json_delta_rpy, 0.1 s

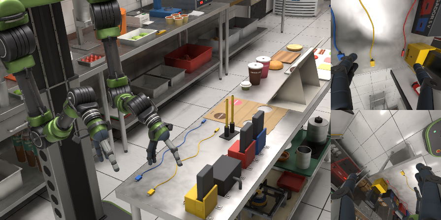R 540 -224 227, 31 0 -95, -88 37 -29, 126, tips 0 -75 146, 12 74 147, -12 74 147. L 581 0 114, 31 -13 -94, 95 4 31, 125, tips 0 72 146, 12 -70 147, -12 -70 147. Base. Camera 1410 -865 965, -60 65 -47, 75 65 -7

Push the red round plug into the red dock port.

{"base": {"forward": 10.3, "left": -20.4, "turn_left": 1.3}}
